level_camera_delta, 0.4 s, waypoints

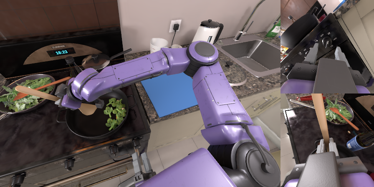R -301 364 274, -79 59 19, 4 -27 96, 16. L -2 597 131, -28 0 96, 62 77 18, 56. Base. Head -26 50. Camera 1445, 0 77 64, 100 0 0

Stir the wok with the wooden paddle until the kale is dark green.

R498499500500500501484 L500500500 B500500500 E500500
